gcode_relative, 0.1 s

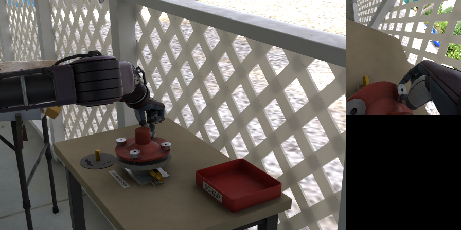R 561 -227 84, 5 -11 -99, 94 33 1, 7, tips 4 26 103, 14 53 105, 6 38 53, -8 35 47, -18 34 43. Base. Camera -300 -1114 613, 68 64 -36, 67 -74 -3

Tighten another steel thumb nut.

G91 G1 X0.0 Y-0.8 Z0.0 A-0.2 B-0.1 C-0.9 S0.0
M100 (thumb) 0.8 0.0 -1.0
M100 (little) -0.4 1.2 -0.7
